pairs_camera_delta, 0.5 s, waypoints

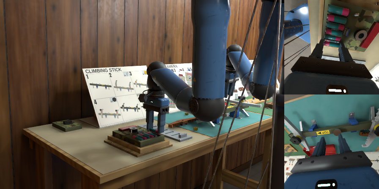R 444 -2 1530, -5 94 35, -75 20 -63, 42. L 51 131 1151, -2 98 18, -67 -15 72, 50. Base. Camera 1226, 2 -98 -18

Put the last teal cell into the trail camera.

R: position x=+0 y=+0 z=+0 | L: position x=+0 y=+13 z=+3 rotation rx=+0.1 ry=+0.0 rz=+0.0 grip=-4 | base forward=+0 left=+0 turn_left=+0.0
